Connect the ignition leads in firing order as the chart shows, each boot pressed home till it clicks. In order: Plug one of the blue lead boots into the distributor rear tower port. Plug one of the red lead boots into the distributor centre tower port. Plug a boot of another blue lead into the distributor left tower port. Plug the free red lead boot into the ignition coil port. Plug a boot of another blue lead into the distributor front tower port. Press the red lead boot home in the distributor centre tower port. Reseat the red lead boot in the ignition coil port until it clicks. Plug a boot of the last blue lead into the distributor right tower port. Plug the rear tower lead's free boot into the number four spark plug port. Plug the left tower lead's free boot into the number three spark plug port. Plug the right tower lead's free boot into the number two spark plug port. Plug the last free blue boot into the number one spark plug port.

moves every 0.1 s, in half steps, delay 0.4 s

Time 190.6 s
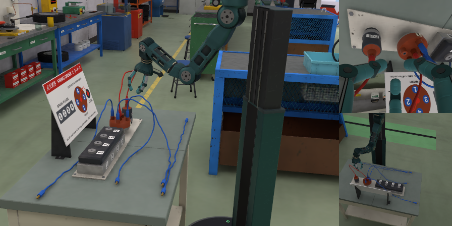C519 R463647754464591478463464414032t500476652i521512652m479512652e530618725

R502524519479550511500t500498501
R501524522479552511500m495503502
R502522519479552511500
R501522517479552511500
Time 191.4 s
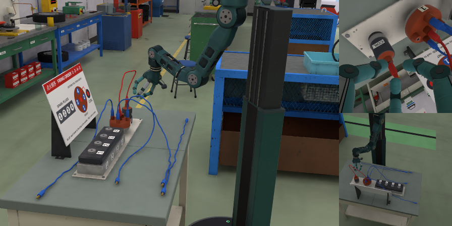C519 R464655761439578487430439462029t500477652i520511652m480512653e538621727

R464516503496510502500
R465512500
R468510501
R471510499i499500500m501500500
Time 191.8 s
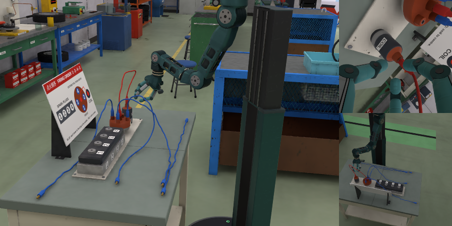C519 R461660764431572499428431498030t500477652i520511653m480512653e540621727

R478506499t500504499i495497498m505497498
R482504499t500502500i498499500m502499500
R489504500t500504500i496498500m504498500
Rt500504501
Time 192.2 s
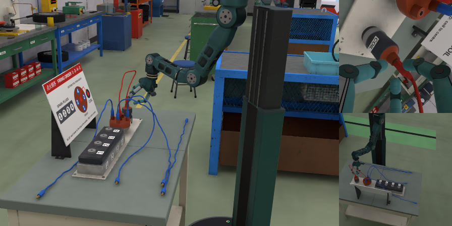C519 R454663764431572500428431501030t500477652i520511653m480512653e535619728

Rt500504500i496498500m504498500
Rt500505500i496498500m499500500
Rt500507496i490494495m510494495
Rt500514492i480489487m520488487
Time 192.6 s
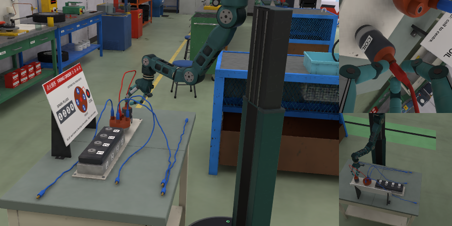C519 R451664764431572500428431500023t500480652i517510652m483510652e533618729

Rt500514491i479488485m522487486
Rt500505497i485492491m516491491
Rt500506497i483490489m518490489
Rt500507497i481489488m520489488
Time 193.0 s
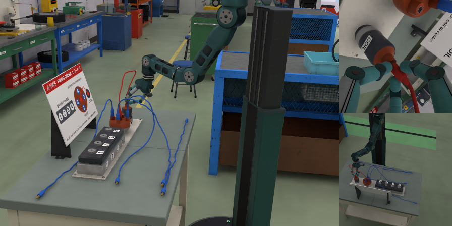C519 R451664764431572500428431500016t500486652i514508653m484509652e533618729

Rt500507496m521489487
Rm521489487
Ri481490488m520489488
Rt500506497i481490488m520489488
Ri481490488m520489488
